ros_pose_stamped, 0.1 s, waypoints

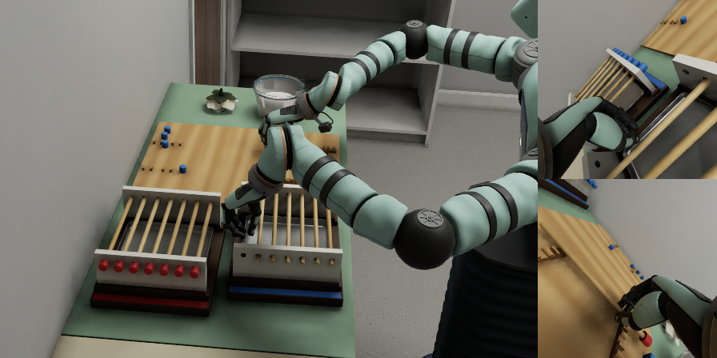R 659 -90 34, 24 -4 -97, 96 18 23, 4, tips 13 32 104, 20 48 105, 6 48 105. L 607 321 82, -17 -4 -98, -96 -20 18, 2, tips 12 -32 104, 20 -47 105, 5 -47 106. Base. Camera 337 1357 890, 18 -82 -54, -97 -25 4
right_pose: {position: {x: 0.6587, y: -0.0902, z: 0.0339}, orientation: {x: 0.639, y: 0.760, z: 0.062, w: 0.103}}
right_gripper: {position: 0.0037}
right_thumb: {thumb_x: 0.0128, thumb_y: 0.0317, thumb_z: 0.1045}
right_index: {index_x: 0.0200, index_y: 0.0480, index_z: 0.1054}
right_middle: {middle_x: 0.0056, middle_y: 0.0479, middle_z: 0.1049}
left_pose: {position: {x: 0.6069, y: 0.3207, z: 0.0820}, orientation: {x: 0.773, y: -0.629, z: -0.056, w: 0.068}}
left_gripper: {position: 0.0024}
left_thumb: {thumb_x: 0.0123, thumb_y: -0.0319, thumb_z: 0.1043}
left_index: {index_x: 0.0201, index_y: -0.0467, index_z: 0.1052}
left_middle: {middle_x: 0.0051, middle_y: -0.0471, middle_z: 0.1055}
base: {forward: 0.0000, left: 0.0000, turn_left: 0.000}

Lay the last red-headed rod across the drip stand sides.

right_pose: {position: {x: 0.6610, y: -0.0757, z: 0.0563}, orientation: {x: 0.640, y: 0.759, z: 0.063, w: 0.099}}
right_gripper: {position: 0.0000}
right_thumb: {thumb_x: 0.0136, thumb_y: 0.0404, thumb_z: 0.1016}
right_index: {index_x: 0.0191, index_y: 0.0440, index_z: 0.1041}
right_middle: {middle_x: 0.0052, middle_y: 0.0440, middle_z: 0.1031}
left_pose: {position: {x: 0.6068, y: 0.3201, z: 0.0817}, orientation: {x: 0.773, y: -0.628, z: -0.057, w: 0.070}}
left_gripper: {position: 0.0028}
left_thumb: {thumb_x: 0.0124, thumb_y: -0.0315, thumb_z: 0.1045}
left_index: {index_x: 0.0201, index_y: -0.0469, index_z: 0.1053}
left_middle: {middle_x: 0.0052, middle_y: -0.0473, middle_z: 0.1056}
base: {forward: -0.0001, left: -0.0001, turn_left: 0.000}
